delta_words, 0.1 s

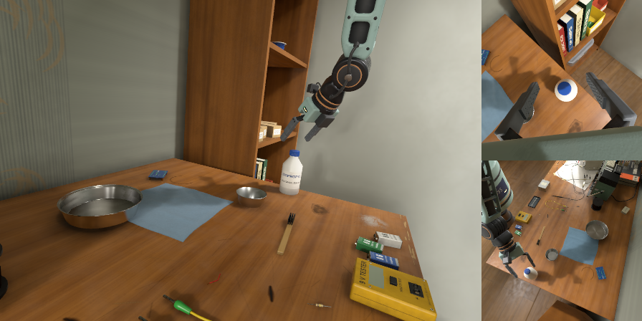R 172 103 732, -30 77 56, 89 0 46, 80. Camera 1020, 2 25 97, 100 -10 0

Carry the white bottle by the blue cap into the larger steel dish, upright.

R left 1 down 4 away 1
